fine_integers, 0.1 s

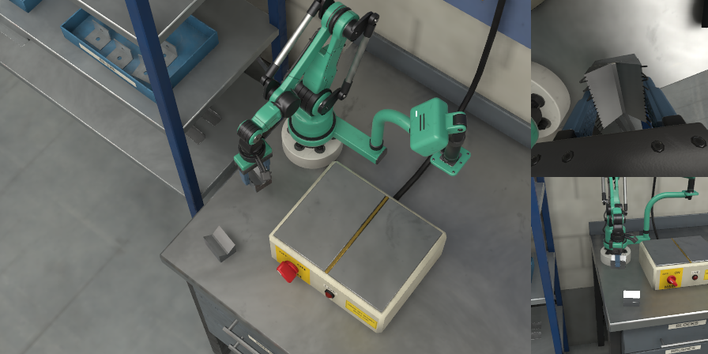R 180 -20 96, 0 0 -100, 96 -27 0, 44. Camera 815 643 1828, -33 -33 -89, -63 78 -6
18045,-1961,9563,-25000,-18997,23,4390

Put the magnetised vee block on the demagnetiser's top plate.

18092,-1560,11313,-24875,-19161,23,3377
